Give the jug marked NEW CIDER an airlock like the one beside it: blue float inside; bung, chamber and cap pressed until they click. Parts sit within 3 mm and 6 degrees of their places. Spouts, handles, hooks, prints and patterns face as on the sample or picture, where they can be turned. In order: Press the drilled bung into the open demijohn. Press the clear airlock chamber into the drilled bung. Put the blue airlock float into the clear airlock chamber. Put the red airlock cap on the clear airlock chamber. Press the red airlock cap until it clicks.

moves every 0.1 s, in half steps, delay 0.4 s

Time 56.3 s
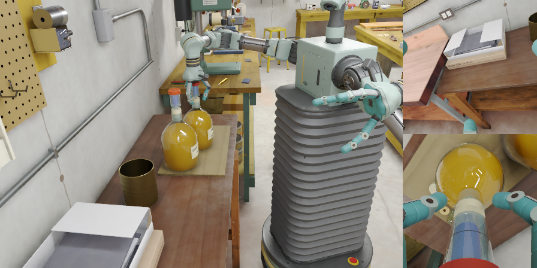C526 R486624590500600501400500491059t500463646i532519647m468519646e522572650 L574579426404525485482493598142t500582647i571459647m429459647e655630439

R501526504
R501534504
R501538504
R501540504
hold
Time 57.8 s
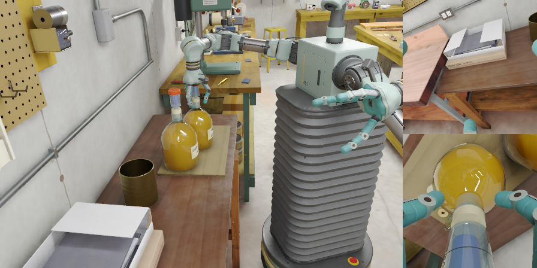C526 R485626590500600501400500491065t500459647i535520647m465520646e521573650 L574580426404525485482493598142t500582647i571459647m429459647e655630439

R515390505490500535500e526454530
R523414509488500545500e526476549
R533430514487500549500e528490560
R543444516487500549500e529498564
R553454518487500549500e531502563
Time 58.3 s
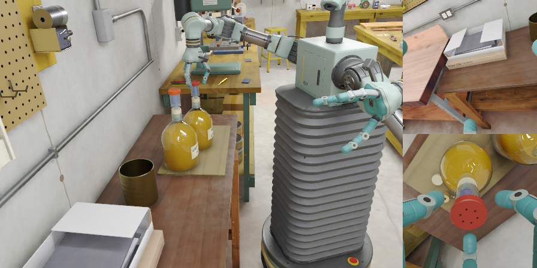C526 R486602590493600499401493490066t500459646i535520647m465520646e525559649 L574579426404524485482493598142t500582647i571459647m429459647e655630439

R560462520487500549500e531506560
R564468521488500547500
R569480522488500545500
R570490519489500539500
R561498516491500529500
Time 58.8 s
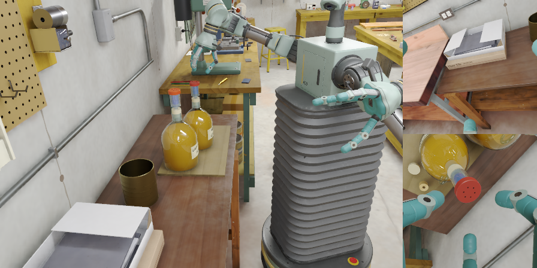C526 R492588592460591490409459493066t500459646i535520647m465520646e531556662 L574579426404525485482493598142t500582647i571459647m429459647e655630439

R549500511494500518500
R531500508498500510500
hold
hold
hold
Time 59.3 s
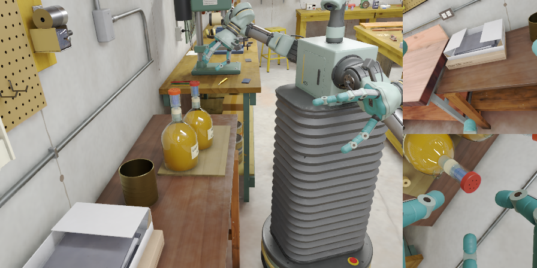C526 R505585595436575484424435497066t500459646i535520647m465520646e537557672 L574579426404525485482493598142t500582647i571459647m429459647e655630439

hold
hold
hold
hold
hold
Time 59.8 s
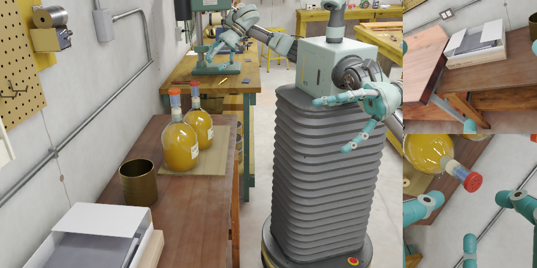C526 R507585595434573483426432497066t500459646i535520647m465520646e538556673 L574579426404525485482493598142t500582647i571459647m429459647e655630439

hold
hold
hold
hold
hold
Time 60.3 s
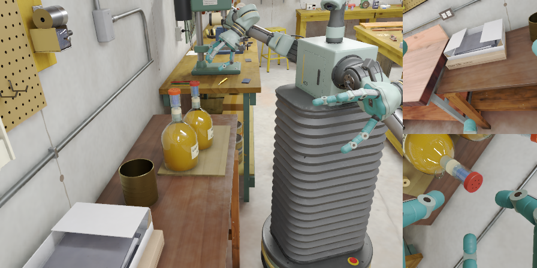C526 R507585595434573483426433497066t500459646i535520647m465520646e538556673 L574579426404525485482493598142t500582647i571459647m429459647e655630439

done
